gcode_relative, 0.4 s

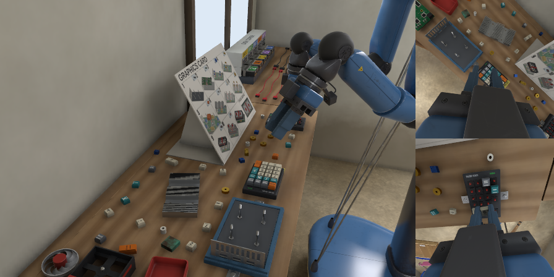R 386 -59 73, 5 3 -100, -1 -100 -3, 17. L 410 393 191, 50 27 -83, 48 -88 0, 28. Base. Camera 372 1162 564, 23 -86 -47, -97 -26 0

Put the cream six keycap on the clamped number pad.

T1 G91 G1 X-2.8 Y-7.1 Z-5.8 A-1.1 B2.3 C-3.3 S12.3
